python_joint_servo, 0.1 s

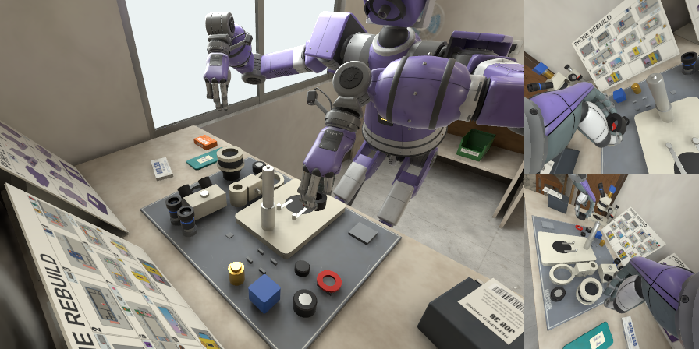R joints 62 67 2 117 91 -91 -7, 446 -310 217, 0 0 -100, 76 65 0, 4, tips 15 37 125, 24 56 125, 6 57 125, -10 40 66. L joints 130 38 -94 116 59 -89 92, 539 102 158, 0 0 -100, -97 -25 0, 35, tips 15 -21 124, 24 -70 125, 6 -71 125, -10 -42 56. Torso joints 345. Base. Camera 932 361 514, -58 -60 -55, -72 69 -1
right.servo_j([1.074, 1.176, 0.031, 2.041, 1.581, -1.591, -0.130])
right.gripper.move(0.004)
right.move_thumb(0.015, 0.037, 0.125)
right.move_index(0.024, 0.056, 0.125)
right.move_middle(0.006, 0.057, 0.125)
right.move_ring(-0.010, 0.040, 0.066)
left.servo_j([2.268, 0.670, -1.648, 2.020, 1.022, -1.555, 1.614])
left.gripper.move(0.035)
left.move_thumb(0.015, -0.021, 0.124)
left.move_index(0.024, -0.070, 0.125)
left.move_middle(0.006, -0.071, 0.125)
left.move_ring(-0.010, -0.042, 0.056)
torso.move(0.345)
base.move(0.000, 0.000, 0.000)

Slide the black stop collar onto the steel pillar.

right.servo_j([1.083, 1.178, 0.030, 2.039, 1.585, -1.595, -0.128])
right.move_thumb(0.015, 0.037, 0.124)
left.servo_j([2.337, 0.574, -1.592, 1.928, 1.113, -1.613, 1.583])
left.gripper.move(0.020)
left.move_thumb(0.016, -0.037, 0.121)
left.move_index(0.023, -0.062, 0.123)
left.move_middle(0.006, -0.063, 0.123)
torso.move(0.343)
base.move(0.000, 0.000, -0.001)
